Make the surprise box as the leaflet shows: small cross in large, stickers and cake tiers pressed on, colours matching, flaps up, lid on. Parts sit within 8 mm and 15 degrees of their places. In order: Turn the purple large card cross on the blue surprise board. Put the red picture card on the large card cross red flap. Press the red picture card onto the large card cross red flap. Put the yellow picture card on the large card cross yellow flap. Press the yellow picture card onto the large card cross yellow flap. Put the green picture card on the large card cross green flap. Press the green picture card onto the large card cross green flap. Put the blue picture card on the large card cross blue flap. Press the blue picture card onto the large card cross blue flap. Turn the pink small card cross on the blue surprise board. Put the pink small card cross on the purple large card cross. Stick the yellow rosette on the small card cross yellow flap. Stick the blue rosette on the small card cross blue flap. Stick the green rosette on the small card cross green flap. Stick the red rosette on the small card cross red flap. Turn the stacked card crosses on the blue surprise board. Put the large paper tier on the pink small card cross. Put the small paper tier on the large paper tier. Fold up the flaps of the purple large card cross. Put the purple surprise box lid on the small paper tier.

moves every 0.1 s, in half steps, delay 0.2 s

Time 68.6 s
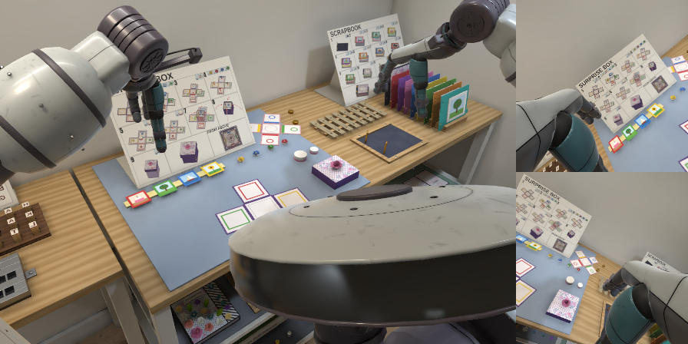C537 R586605460499600500454500589119t521486652i530630654m506630655e682593370 L443606426500600500545500411119t522514652i530370654m506370654e383592322

hold
B500499500
B499496502
B499491503
B498486505
B498481506
B497477508
B497473509
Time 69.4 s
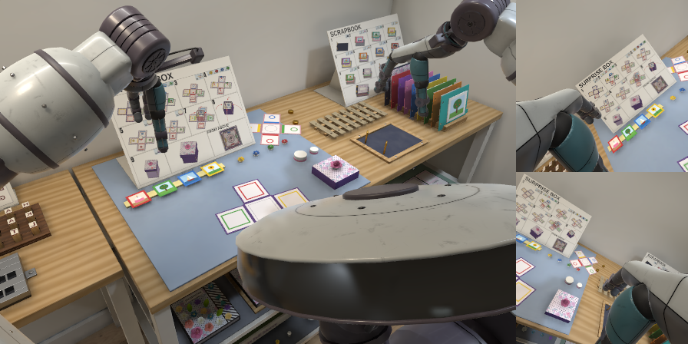C537 R587604461500600500454500589119t521486652i530630654m506630655e684593372 L445606426500600500546500411119t522514652i530370654m506370654e385592321

B497470510
B497467511
B496464513
B495462513
B495460514
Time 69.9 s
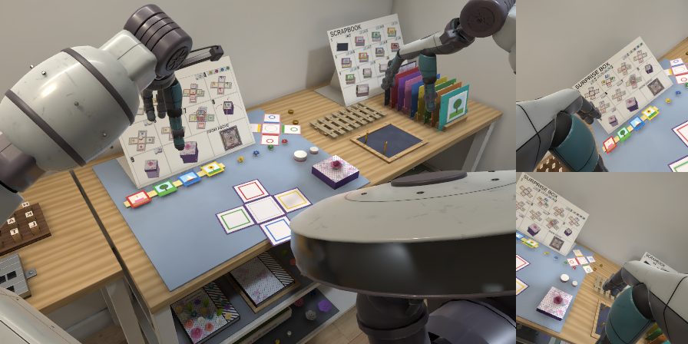C537 R594605468500600500451500587119t521486652i530630654m506630655e693593382 L453606428500600500548500413119t522514652i530370654m506370654e396592321

B496460514
B496459514
B496460514
B495460514
B495462513
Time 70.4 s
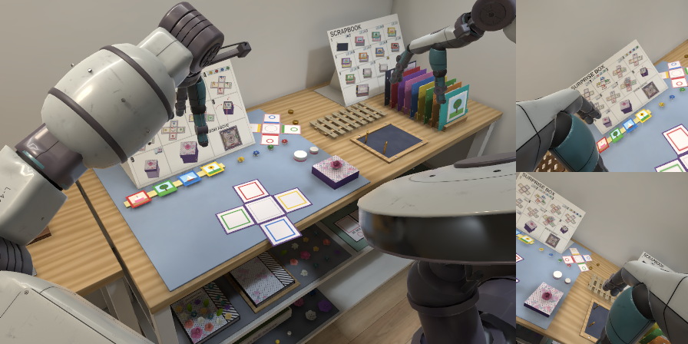C537 R603605477499600500447500585119t521486652i530630654m506630655e706593396 L464605431500600500553500415119t522514652i530370654m506370654e413592321

B496463512
B496466511
B497469511
B497473510
B497476508
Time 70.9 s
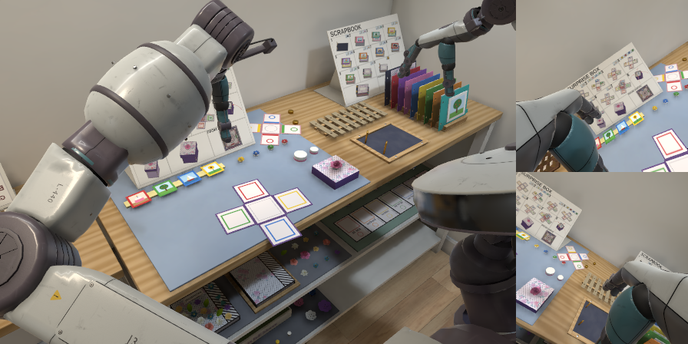C537 R612605487499600500443500582119t521486652i530630654m506630655e718593410 L474605434500600500556500417119t522514652i530370654m506370654e428592322

B497480507
B498485505
B499490504
B500494502
hold
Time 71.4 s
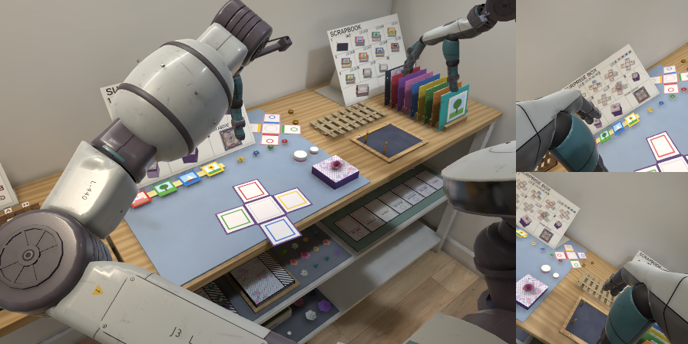C537 R616605493499600500441500580119t521486652i530630654m506630655e724593419 L481605436500600500559500419119t522514652i530370654m506370654e437592323

hold
hold
hold
hold
hold
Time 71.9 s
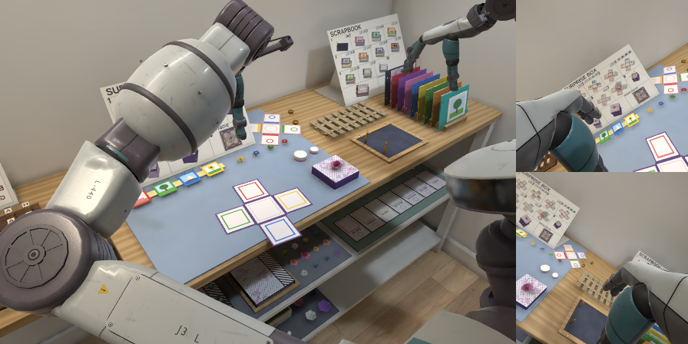C537 R616605494499600500440500580119t521486652i530630654m506630655e725593421 L481606436500600500559500419119t522514652i530370654m506370654e438592323

Lt500501500i500498499
Lt500509496i500489495m500494497
Lt498518491i500480488m500486491
Lt504527482i500476482m500475483
Lt502522483i500479483m500475481
Lt497513487i500491490m500485486
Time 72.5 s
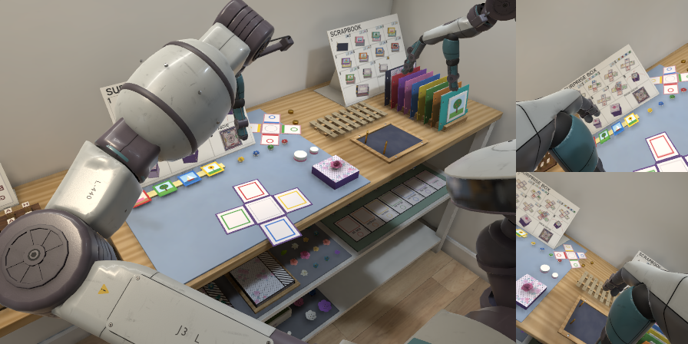C537 R616605494499600500440500580119t521486652i530630654m506630655e725593421 L481606436500600500559500419119t521522649i530361649m506364651e439592323

Lt497507492i500495494m500493493
Lt499502497i500498497
Lm500499499
hold
Li504504505m500503506
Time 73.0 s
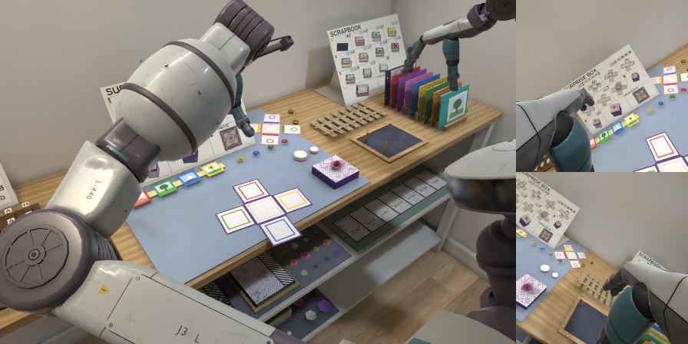C537 R616605494499600500440500580119t521486652i530630654m506630655e725593421 L481606436500600500559500419119t521544631i530341631m506340632e439592323

Lm500503506
Li503504505m500504506
Li501504504m500504505
Li500504504m500504505
Li500504504m500504505
Li499504504m500504505
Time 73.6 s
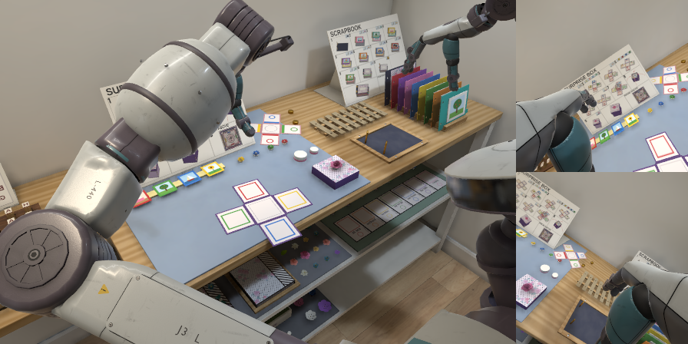C537 R616605494499600500440500580119t521486652i530630654m506630655e725593421 L481606436500600500559500419119t522545630i534345637m506344639e439592323

Lm500504505
Li500500501m500504505
Li500498500m500503504
Li500497499m500500502
Li500496498m500498500
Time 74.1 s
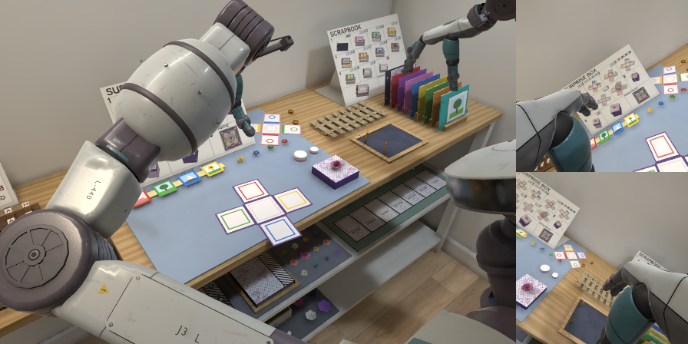C537 R616605494499600500440500580119t521486652i530630654m506630655e725593421 L481606436500600500559500419119t522545630i533350642m506350647e439592323

Li500496498m500496500
Li501496498
Li501496498m500497500e500478488
Li501496497m500496499e503454477
Li500497498m500496499e504444471
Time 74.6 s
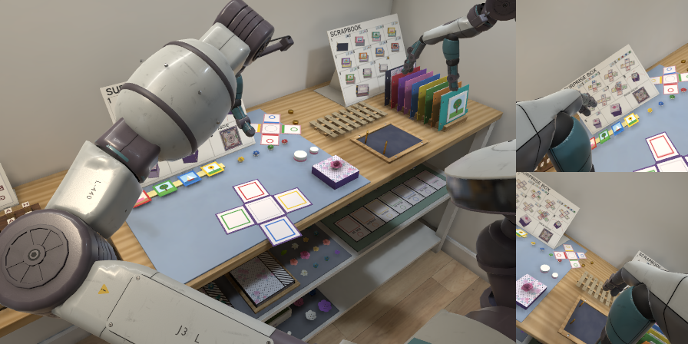C537 R616605494499600500440500580119t521486652i530630654m506630655e725593421 L481606436500600500559500419119t522545630i534343639m506347649e439592323

Lm500496499e506444471
Lm500496499e509444475
Le511444474
Le513444476
Le515444476
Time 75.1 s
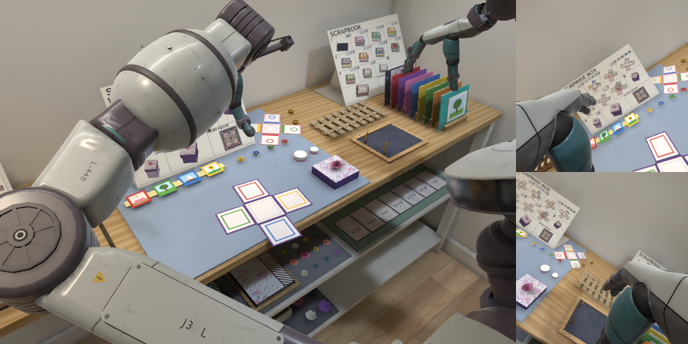C537 R616605494499600500440500580119t521486652i530630654m506630655e725593421 L481606436500600499559499419119t522545630i534339636m506341647e440580317

Le517444477
Le519446479
Le516458484
hold
hold
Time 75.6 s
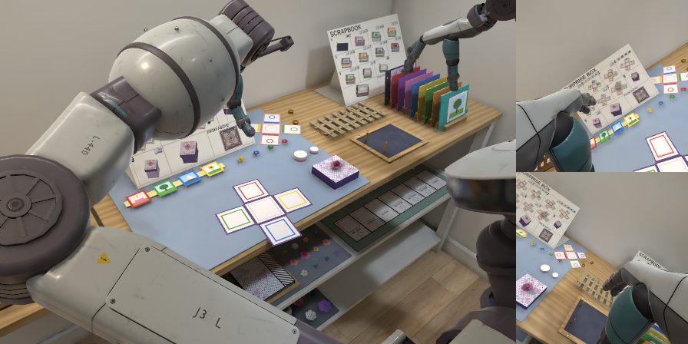C537 R616605494499600500440500580119t521486652i530630654m506630655e725593421 L481606436500600499559499419119t522545630i534339636m506340647e444566312

hold
L500500500
hold
hold
L508516501500516500500e486528500
L517538504502536500500e468572500
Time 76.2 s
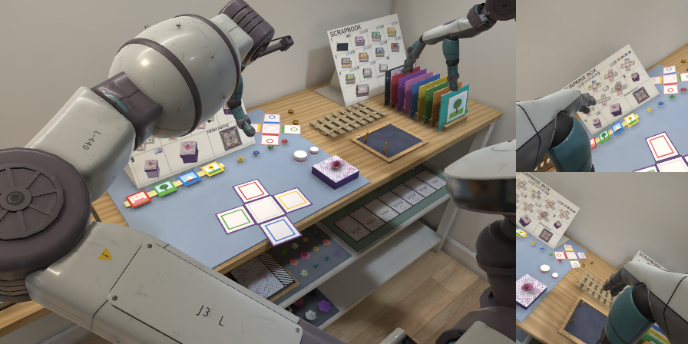C537 R616605494499600500440500580119t521486652i530630654m506630655e725593421 L481606436500600500559500419119t522545630i534339636m506340647e445563311

L523562505502554502500e455606498
L525574505502564502500e461602493
L529576506502570500500e468588488
L533578505502572498500e477574491
L535578505504572497500e481572497
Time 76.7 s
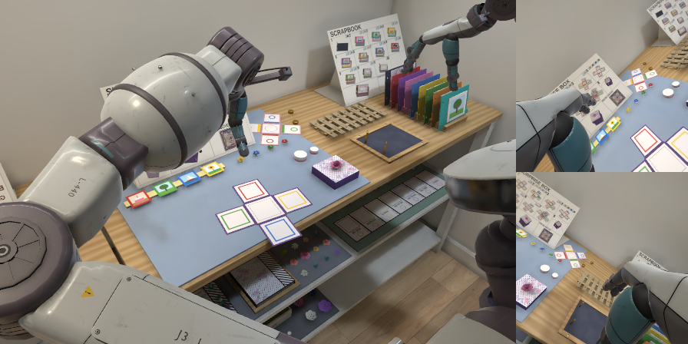C537 R616605494499600500440500580119t521486652i530630654m506630655e725593421 L486618437499600501524501403119t522545630i534339636m506340647e438579311

L533580505504572497500e484576502
L531582506504574497500e490576514
L531582508503574495500e495576525
L533578507503572495500
L533576507501570496500
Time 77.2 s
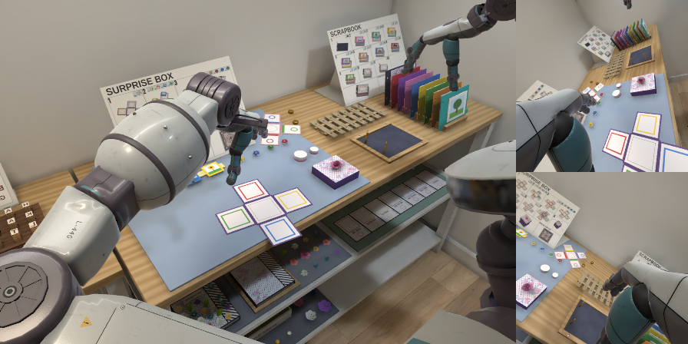C537 R616605494499600500440500580119t521486652i530630654m506630655e725593421 L494637439500600504462503408119t522545630i534339636m506340647e434597311

L527572506502564498500
L523564507501554496500
L519568503500544498500e513548539
L519580503500538498500e513546533
L514584502500526498500
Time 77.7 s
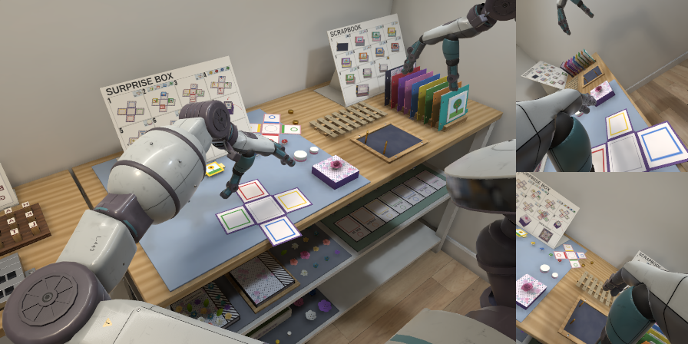C537 R616605494500600500440500580119t521486652i530630654m506630655e725593421 L502655440505600504419507441119t522545630i534339636m506340647e435616320

L506576501498514498500
L500548502
L500522500500502500500
hold
hold
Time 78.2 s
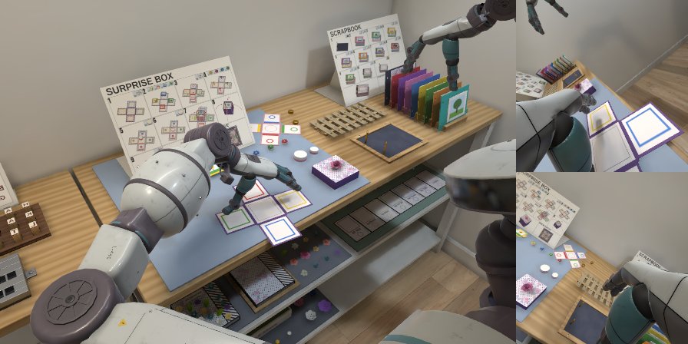C537 R616605494500600500440500580119t521486652i530630654m506630655e725593421 L504672441507600503411507455119t522545630i534339636m506340647e437626326

hold
Lt500496506i496512505m500510497
Lt499495506i496506501m500512495
Lt500496502i497502497m500500491
Lt500502496i499491490m500493490
Lt500504495i500494493m500495493
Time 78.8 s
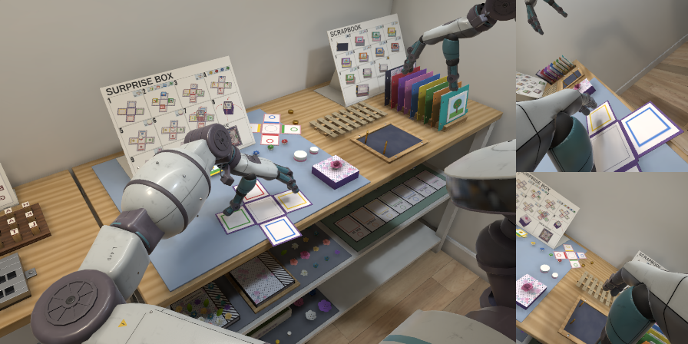C537 R616605494499600500440500580119t521486652i530630654m506630655e725593421 L504672441507600503411508456119t522543633i532346640m506346646e437627325

Lt500504496i500496495m500495492
Lm500496495
hold
hold
Li504504505m500503505
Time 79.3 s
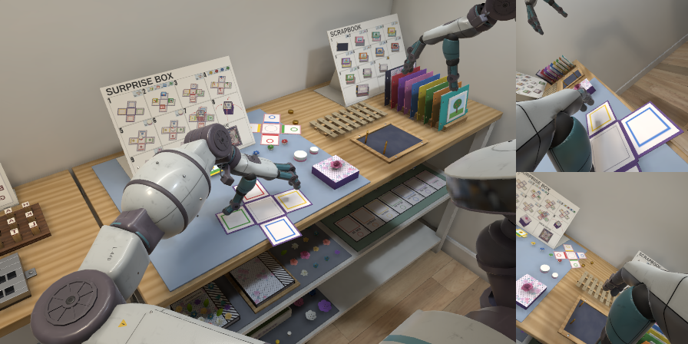C537 R616605494499600500440500580119t521486652i530630654m506630655e725593421 L504672441507600503411508456119t522544630i530340631m506341632e437627325

hold
Li503504505m500504505
Li500504504m500504505
Li500504504m500504505
Li500504504m500504505
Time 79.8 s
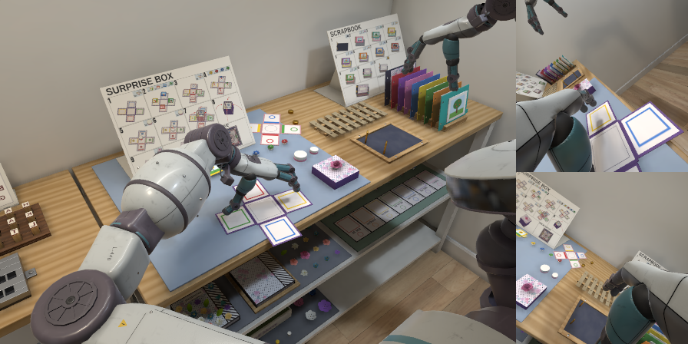C537 R616605494499600500440500580119t521486652i530630654m506630655e725593421 L504672441507600503411508456119t522545630i534344636m506344637e437627325

Li500504504m500504505
Lm500504505
Li500501502m500504505
Li500499500m500505505
Li500497499m500503503
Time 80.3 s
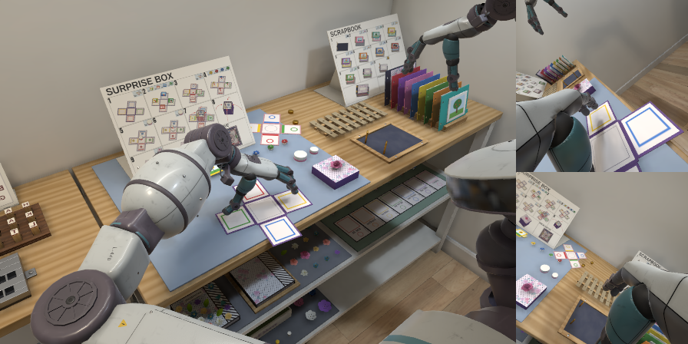C537 R616605494499600500440500580119t521486652i530630654m506630655e725593421 L504672441507600503411508456119t522545630i534350641m506350645e437627325

Li500496498m500500502
Lm500497501
L506488497i500497498m500497500
L515464494i500497499m500496500e498474500
L517470494500502500500m500496499e501480506
L512508496i500497499m500496500e500500500
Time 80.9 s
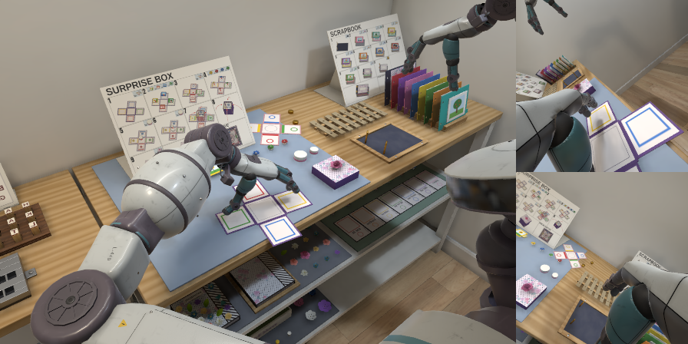C537 R616605494499600500440500580119t521486652i530630654m506630655e725593421 L504671441507600503411508456119t522545630i534345640m506350649e437627325

L506538499i500497498m500496499e502522502
L500528500m500496499e500512498
Lm500496499e500504500
Li500499499m500496499
hold
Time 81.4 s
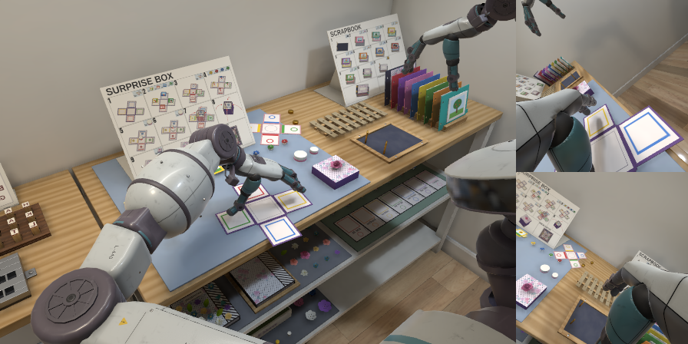C537 R616605494499600500440500580119t521486652i530630654m506630655e725593421 L507672440507600503410508456119t522545630i534340637m506344648e437626326

L500502500
L500512502
L500522500
L500528500
L500528500
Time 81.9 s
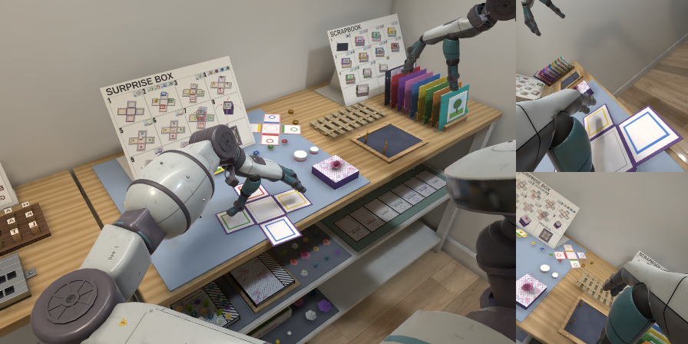C537 R616605494499600500440500580119t521486652i530630654m506630655e725593421 L507673440507600503410508456119t522545630i534339636m506340647e437627326

L500528500
L500524500
L500516500
L498508500500498502500
L498508502500486502500m500502501e494488489
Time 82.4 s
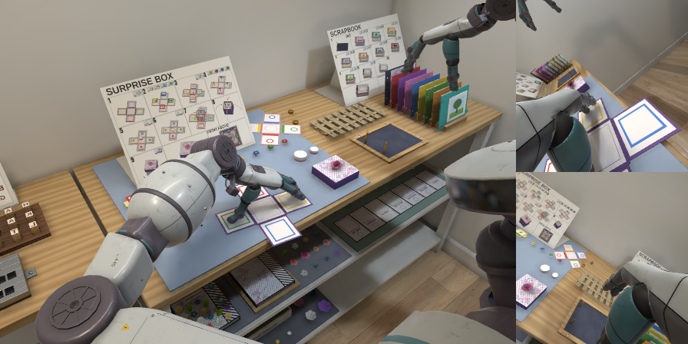C537 R616605494499600500440500580119t521486652i530630654m506630655e725593421 L507679440507600503410508456119t522545630i534339636m506339647e438630325

L497508506500472500500m500502502
L495506507498464500500m499504503
L493506507498460500500m497505503
L493508509500458500500m495506504
L493508509500458500500e491476481
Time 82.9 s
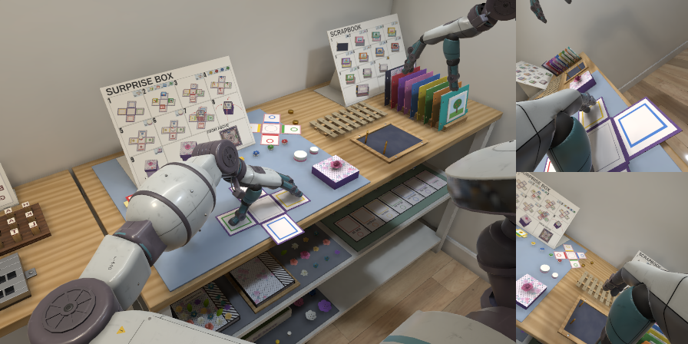C537 R617605494499600500440500580119t521486652i530630654m506630655e725593421 L507679441506600504418508444119t520545629i534339636m508338647e437628323

L495508509498458500500m499501500
L495508509498458500500
L495508509498458502500m501500498
L493508509500458502500m499502500
L495508507500458500500m498504501e500482500
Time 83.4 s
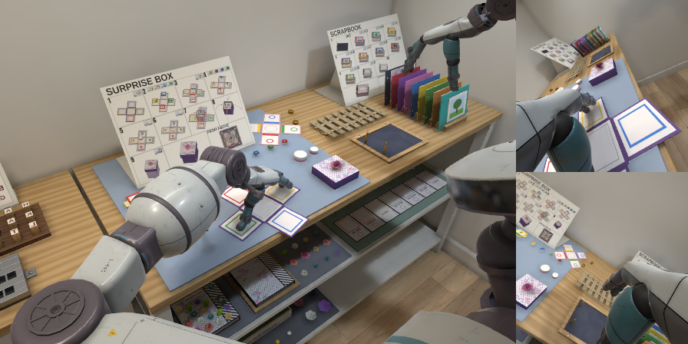C537 R617605494499600500440500580119t521486652i530630654m506630655e725593421 L506679443505600506442508419119t520545629i534339636m507338646e435623319

L493506507500458500500m497506504e500490500
L495506509500458500500e503498508
L495506509500458500500m499504504e503504510
L495506509500458502500m499505504e504504514
L493508509500458502500m499505504e507506519
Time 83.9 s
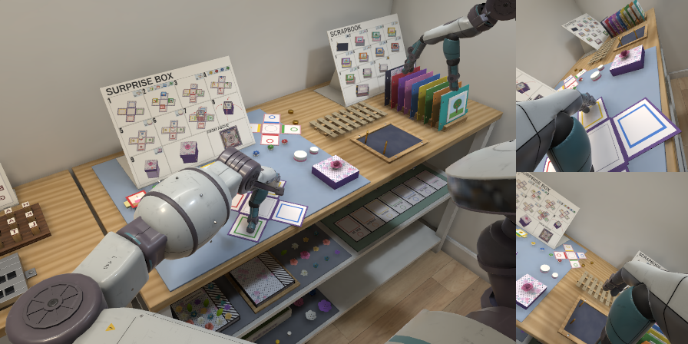C537 R617605494499600500440500580119t521486652i530630654m506630655e725593421 L504679445502600507472507404119t520545629i534339636m506339646e435620319

L495508509500458500500m498506504e509508523
L493506511498458500500e510506527
L495508511498458500500m496506502e513510533
L495508509498458500500e513508535
L495508509498458500500m499499497e515502538
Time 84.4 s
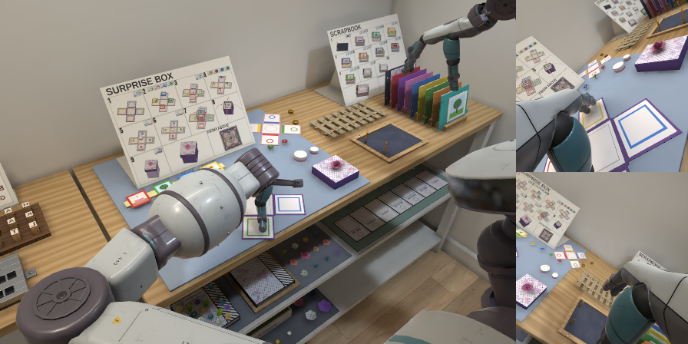C537 R616604493499600500440500580119t521486652i530630654m506630655e725593421 L503679447500600508506508401119t521545629i534339636m506340648e436621323

L493508509498458500500m501498497
L495508511498458500500m502497497
L497506508498458502500m502498500
L502506502500462502500m501503503
L507504493500466502500m499505504
